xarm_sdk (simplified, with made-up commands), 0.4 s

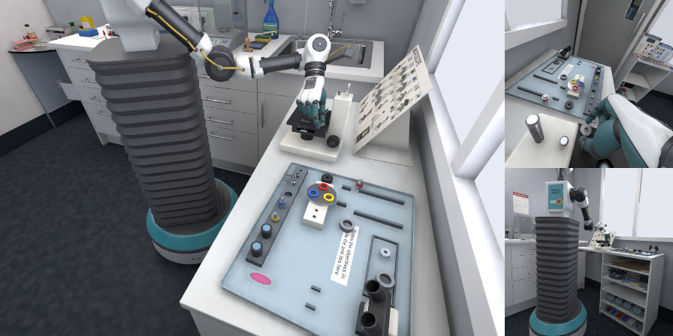R 526 -406 957, 25 -22 -94, -67 -74 0, 14, tips 13 26 124, 16 65 125, 7 45 63, -10 43 56, -22 42 51. Base. Camera 207 -1083 1382, 11 76 -65, 99 -16 -3
arm.set_servo_cartesian([525.6, -405.5, 957.0, -180.0, -19.5, -42.1])
arm.set_gripper_position(126)
arm.move_thumb(13.3, 26.0, 123.9)
arm.move_index(15.5, 65.5, 124.9)
arm.move_middle(6.8, 44.9, 63.0)
arm.move_ring(-10.0, 42.7, 55.8)
arm.move_little(-22.0, 42.2, 50.7)
base.move(0.0, 0.0, 0.0)

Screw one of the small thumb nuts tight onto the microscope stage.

arm.set_servo_cartesian([525.9, -407.5, 957.2, -179.7, -19.8, 6.6])
arm.set_gripper_position(122)
arm.move_thumb(13.4, 26.4, 123.8)
arm.move_index(15.5, 65.7, 124.9)
arm.move_ring(-10.5, 42.3, 56.5)
arm.move_little(-21.6, 42.2, 50.6)
